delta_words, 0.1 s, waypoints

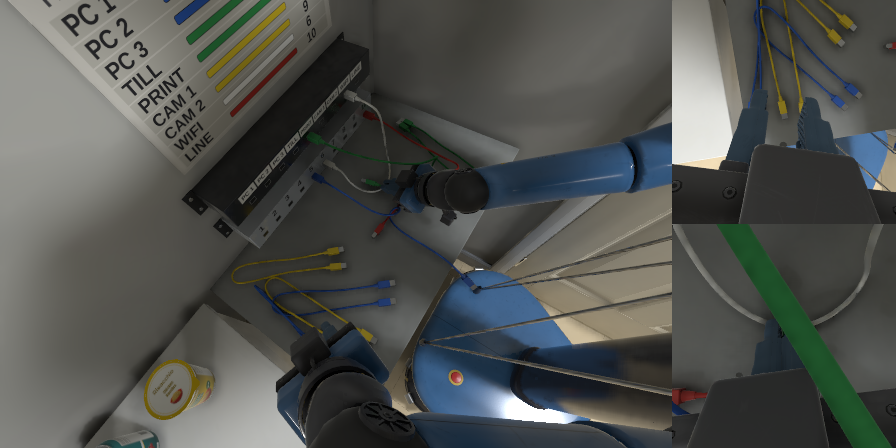R 47 633 393, -55 67 50, 54 -17 82, 3. L -74 407 28, -29 87 39, 80 0 60, 28. Base. Camera 1464, -11 90 43, 99 13 0

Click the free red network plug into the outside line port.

R left 1 tipnear 1 close 3 L right 0 tipaway 0 B500500500
